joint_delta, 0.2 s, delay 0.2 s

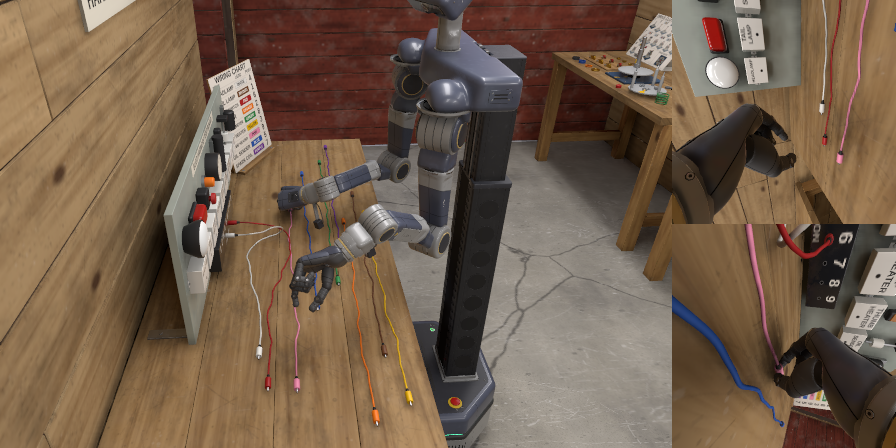R joints 2 9 -41 83 -53 -83 23, 467 -180 833, 3 -77 -64, 100 4 0, 1, tips 15 35 124, 17 58 125, 6 43 66, -9 40 58, -21 40 53. L joints 55 6 -7 114 27 -66 -89, 420 491 973, 33 69 -65, -90 43 0, 13, tips 15 -27 124, 15 -66 125, 6 -44 74, -10 -40 66, -21 -39 60. Torso joints 635. Base. Camera 408 1407 1733, -5 -85 -52, -100 6 0

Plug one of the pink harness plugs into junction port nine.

R528457505582492553407499t503515495i502484494m500501497r499501498l500501499 L500500500501501499500499t500500500i499500500m500500501r500500500l500500500 B500500500
